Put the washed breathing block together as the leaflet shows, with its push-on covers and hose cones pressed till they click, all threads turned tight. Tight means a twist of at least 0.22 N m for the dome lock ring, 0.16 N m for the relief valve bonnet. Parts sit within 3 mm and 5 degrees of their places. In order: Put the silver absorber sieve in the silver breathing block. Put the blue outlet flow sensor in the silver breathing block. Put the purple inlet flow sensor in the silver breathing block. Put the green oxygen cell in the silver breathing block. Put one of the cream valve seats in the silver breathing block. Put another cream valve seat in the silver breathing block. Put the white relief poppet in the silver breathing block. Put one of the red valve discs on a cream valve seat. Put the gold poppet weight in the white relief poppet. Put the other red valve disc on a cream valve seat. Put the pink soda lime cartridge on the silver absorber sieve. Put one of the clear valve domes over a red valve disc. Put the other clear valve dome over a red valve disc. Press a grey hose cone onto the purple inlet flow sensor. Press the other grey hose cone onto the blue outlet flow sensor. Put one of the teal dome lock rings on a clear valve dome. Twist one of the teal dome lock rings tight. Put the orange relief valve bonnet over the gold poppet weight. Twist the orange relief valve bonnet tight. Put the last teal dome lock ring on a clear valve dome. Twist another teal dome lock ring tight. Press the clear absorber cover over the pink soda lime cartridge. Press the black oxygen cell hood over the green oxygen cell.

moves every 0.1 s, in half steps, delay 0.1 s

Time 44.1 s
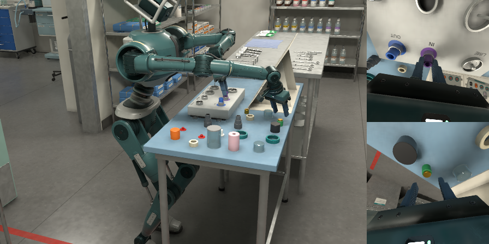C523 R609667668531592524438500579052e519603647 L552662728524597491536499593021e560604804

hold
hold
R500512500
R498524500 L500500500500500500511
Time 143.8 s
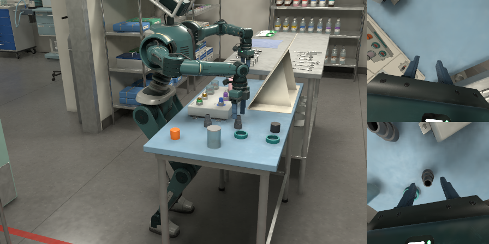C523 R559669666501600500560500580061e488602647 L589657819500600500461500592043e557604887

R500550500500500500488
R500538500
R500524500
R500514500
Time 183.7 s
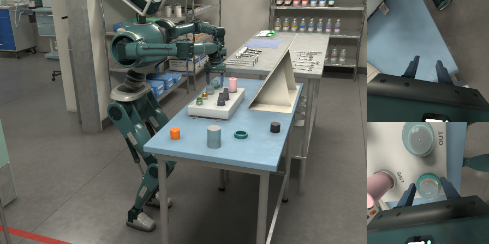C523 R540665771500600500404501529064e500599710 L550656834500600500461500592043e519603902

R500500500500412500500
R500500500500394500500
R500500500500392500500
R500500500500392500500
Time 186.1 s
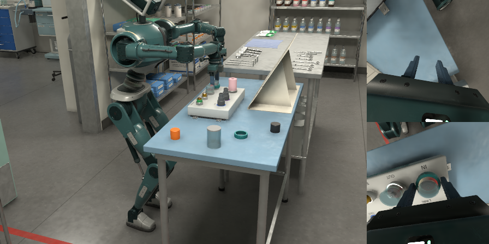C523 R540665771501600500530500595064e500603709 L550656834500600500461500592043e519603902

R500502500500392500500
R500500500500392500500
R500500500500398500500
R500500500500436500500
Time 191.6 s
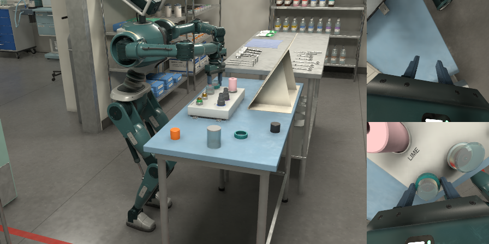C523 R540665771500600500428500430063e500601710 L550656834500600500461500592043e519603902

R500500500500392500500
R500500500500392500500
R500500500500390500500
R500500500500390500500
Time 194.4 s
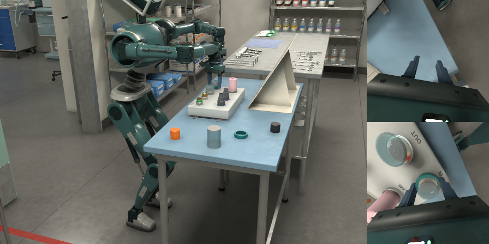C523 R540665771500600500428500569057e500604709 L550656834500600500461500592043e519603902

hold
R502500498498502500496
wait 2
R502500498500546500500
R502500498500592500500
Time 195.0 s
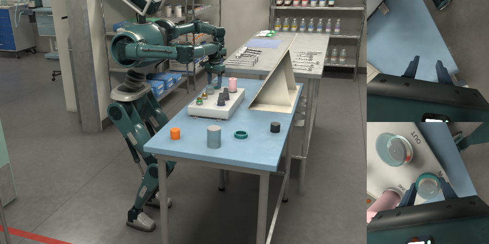C523 R540665771500600500431500573057e500604709 L550656834500600500461500592043e519603902

R502502498498608500500
R502502498498610500500
R502502498500610500500
R502502498498610500500
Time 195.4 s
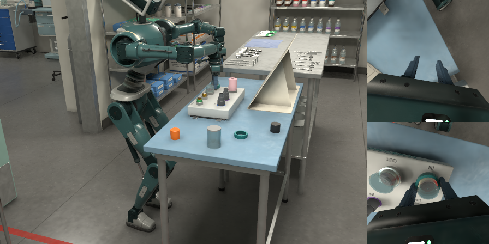C523 R540665771500600500505500600057e500604709 L550656834500600500461500592043e519603902

R502502498498612500500
R502500496498612500500
R502500496498610500500e500492498
R502502496498610500500
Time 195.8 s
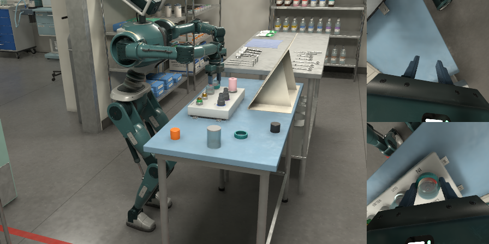C523 R540665771500600501577500564057e500604709 L550656834500600500461500592043e519603902

R502502496498612500500
R502500496498610500500
R500500496498610500500
R500500496498610502500
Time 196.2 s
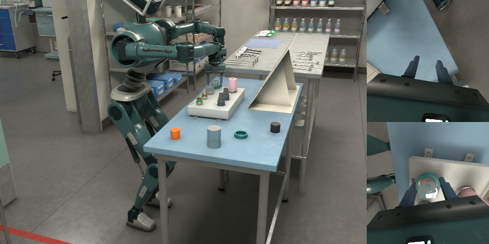C523 R540665771501600501599499487057e500603709 L550656834500600500461500592043e519603902

R500500496498610502500
R500502496498612502500
R500502496500612502500
R500500496500610500500
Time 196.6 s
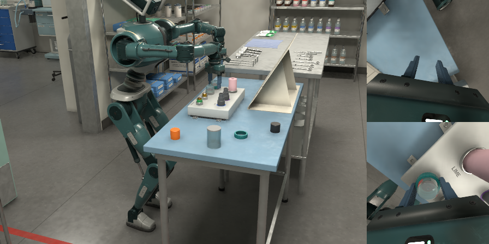C523 R540665771501600500557500418057e500603710 L550656834500600500461500592043e519603902

R500500496500610500500e500492500
R500500498500610500500
R500500498500612500500
R500502498500612500500
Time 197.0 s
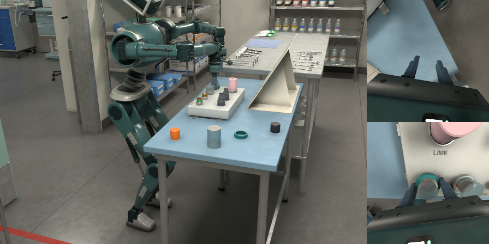C523 R540666771501600500478500403057e500602710 L550656834500600500461500592043e519603902

R500500498500610500500
R500500498500608500500
R500500498500608500500
R500500498500610500500
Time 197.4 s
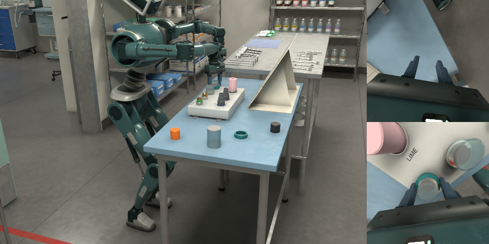C523 R540666771501600500413500451057e500601710 L550656834500600500461500592043e519603902

R500500498500610500500e502492504
R500500498500602500510
R500500498500562500507
R500500500500522500500
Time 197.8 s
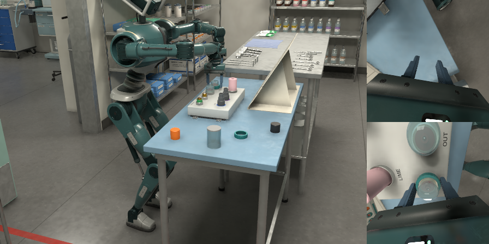C523 R540666771501600500403501525064e500600710 L550656834500600500461500592043e519603902

hold
R500500502500492500500
R500500500500454500500
R500500500500416500500
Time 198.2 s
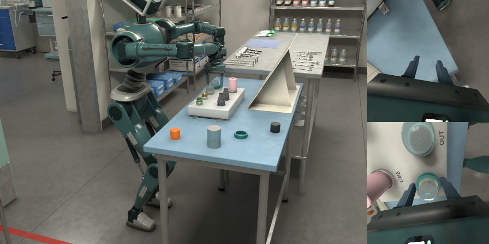C523 R540666771501600500403501523064e500600710 L550656834500600500461500592043e519603902

R500500500500400500500
R500500500500396500500
R500500500500396500500
R500500500500396500500
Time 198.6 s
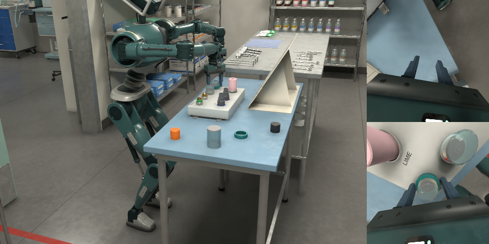C523 R540666771501600500414500449064e500601710 L550656834500600500461500592043e519603902

R500500500500396500500
R500500500500396500500
R500500500500396500500
R500500500500396500500
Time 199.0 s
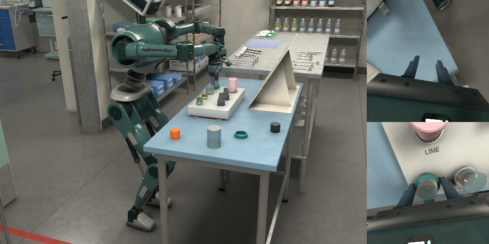C523 R540666771501600500476500403064e500602709 L550656834500600500461500592043e519603902

R500500500500396500500
R500500500500396500500
R500500500500398500500
R500500500500396500500
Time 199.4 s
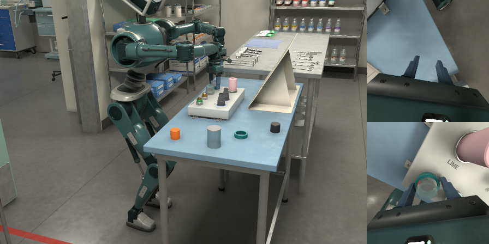C523 R540666771500600500552500414064e500602709 L550656834500600500461500592043e519603902

R500500500500396500500
R500500500500404500500
R500500500500440500500
hold
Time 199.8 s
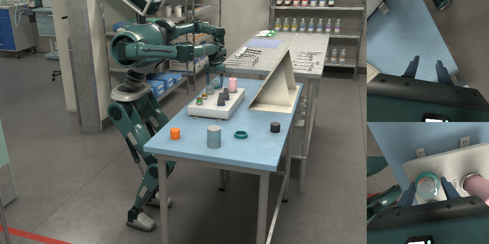C523 R540666771501600500595499470064e500603709 L550656834500600500461500592043e519603902

hold
R500500500500500500489
hold
hold
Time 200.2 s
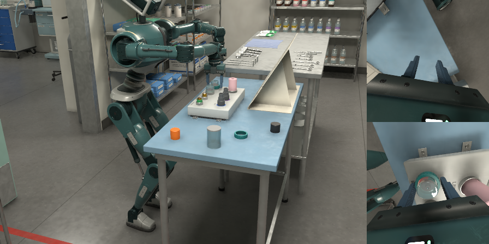C523 R540666771501600500597499474058e500603709 L550656834500600500461500592043e519603902

R502500500
hold
R502500500500500500495
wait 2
R502500500500542500500
R502500500500584500500
R502500500500598500500
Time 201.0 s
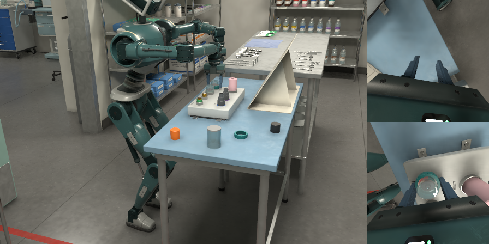C523 R540666771500600500593499462057e500603709 L550656834500600500461500592043e519603902

R502500500500600500500
R502500500500600500500
R504500500500600500500
R504500498500600500500
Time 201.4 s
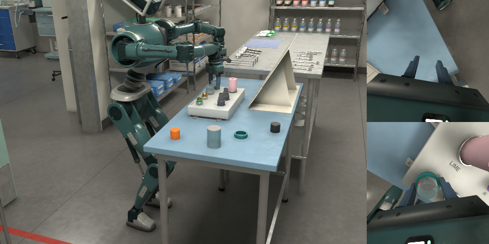C523 R540666771500600500543500410057e500603709 L550656834500600500461500592043e519603902

R504500498500600500500
R504500498500600498500e500492500
R504500498500600498500
R504500496498600500500
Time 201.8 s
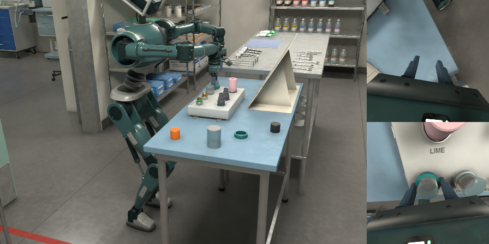C523 R540666771500600500470500405057e500602710 L550656834500600500461500592043e519603902

R504500496498598500500
R504500496498584500500
R502500496498566500500
R502500494498548500500
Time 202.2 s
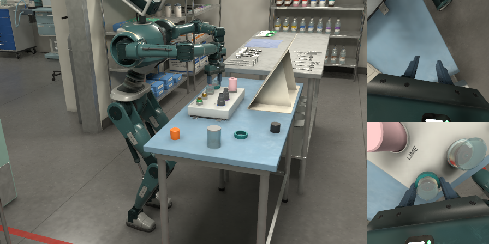C523 R540666771500600500416500446057e500602710 L550656834500600500461500592043e519603902

R502500494498532500500
R502500494498518500500
R502500496498510500500
hold
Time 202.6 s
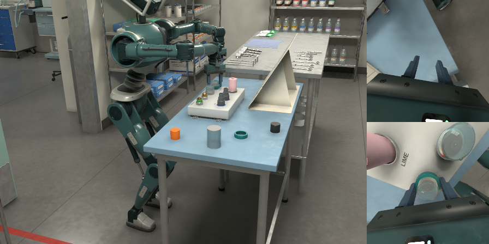C523 R540666771500600500406500467057e500601710 L550656834500600500461500592043e519603902

hold
R502500496500504500511
hold
hold
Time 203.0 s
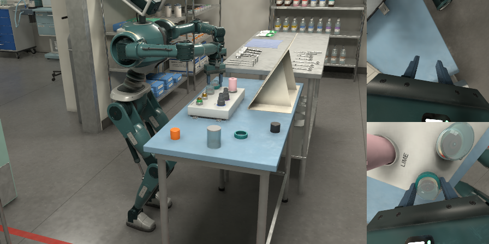C523 R540666771500600500405500469062e500601710 L550656834500600500461500592043e519603902

hold
hold
hold
R500488500
R500468504
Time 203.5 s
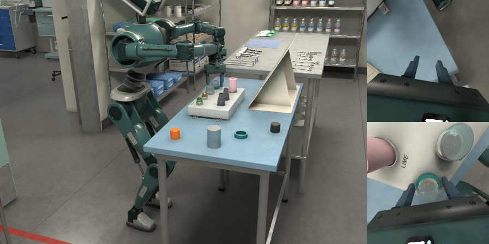C523 R540666771500600500405500470068e500601710 L550656834500600500461500592043e519603902

R500444500500492500500
R496424490500480500500
R486422461500470500497
R470440422500462500500
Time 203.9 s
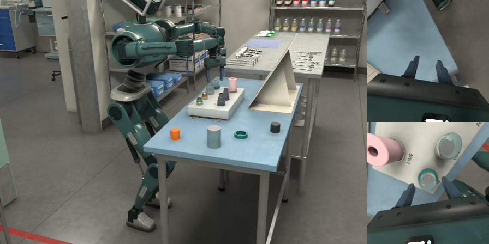C523 R540654770501600500407501463068e500595709 L551656834500600500461500592043e519603902

R459460394500460502500
R456476386500460502500
R454486384500460502500
R452492381500460502500
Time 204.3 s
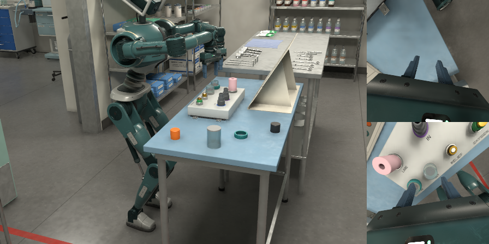C523 R532644750501600500422501437065e489591690 L550656834500600500461500592043e519603902

R452498381500460500500
R454502382498458500500e406504425
R454506382498458502500
R454508382500460502500
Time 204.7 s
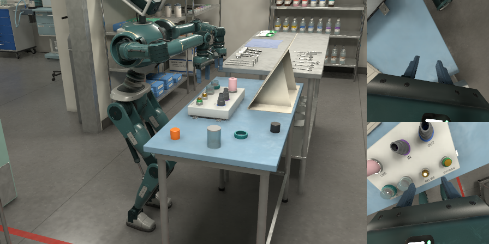C523 R521643724501600500445501416065e469593671 L550656834500600500461500592043e519603902

R454512382500460500500
R454514382498460500500
R454516384498460502500
R454518384500458502500
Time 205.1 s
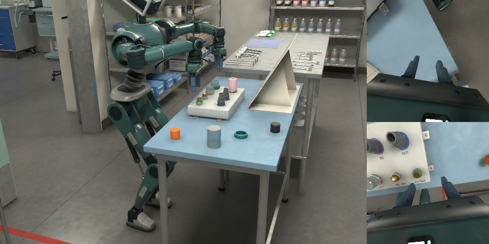C523 R510646699501600500473500404065e447597661 L550656834500600500461500592043e519603902

R454522384500458500500
R454524386500460500500
R453528388500458500500
R455532388498458500500
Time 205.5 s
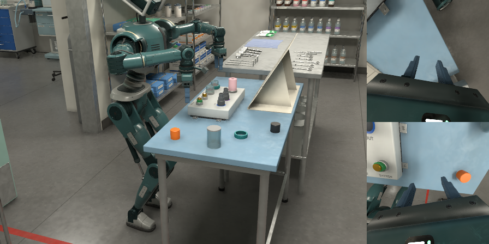C523 R499650673501600501504501400065e427601658 L550656834500600500461500592043e519603902

R457538392498460500500
R463538404500464500500
R470536422500474500500
R477530445498486500500
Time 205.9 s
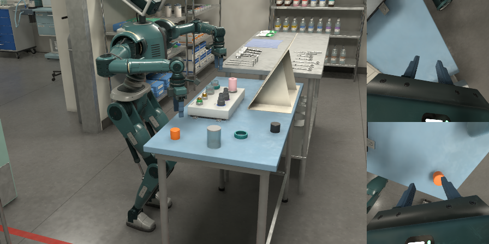C523 R490658650501600501533500406065e416603659 L550656834500600500461500592043e519603902

R486524467498494500500
R495522486
R500518496
R500510502
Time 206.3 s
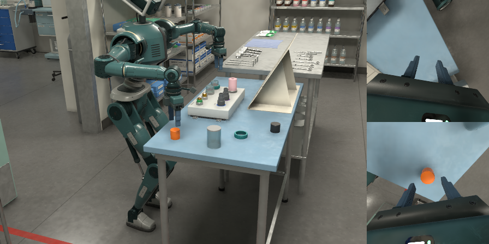C523 R486664642501600500539500408065e414604659 L550656834500600500461500592043e519603902

R500504502
hold
hold
hold
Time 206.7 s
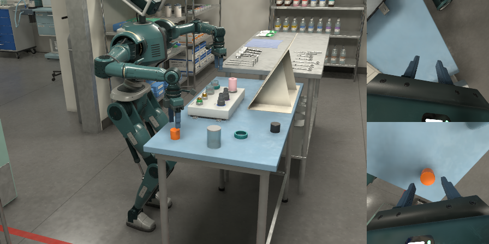C523 R486665642501600500539500408065e414604659 L550656834500600500461500592043e519603902

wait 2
R502514500
R502528500e504498498
R500538500e504498496
R500540500500500500489
